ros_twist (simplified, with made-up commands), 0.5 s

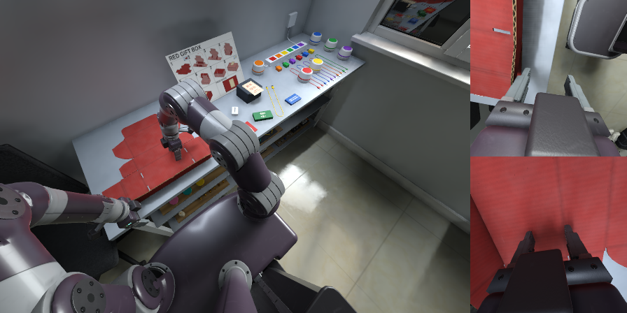R 508 -73 17, 1 21 -98, 100 -2 0, 61. L 328 173 33, 9 -8 -99, -100 1 -10, 70. Base. Camera -10 -40 706, 39 -32 -86, -63 -78 0

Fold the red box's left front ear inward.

right_twist: {linear: {x: 0.001, y: -0.001, z: -0.001}, angular: {x: 0.00, y: 0.00, z: 0.00}}
right_gripper: {position: 0.062}
left_twist: {linear: {x: 0.099, y: -0.065, z: 0.001}, angular: {x: 0.00, y: 0.09, z: -0.01}}
left_gripper: {position: 0.070}
cmd_vel: {linear: {x: 0.000, y: 0.000}, angular: {z: 0.000}}
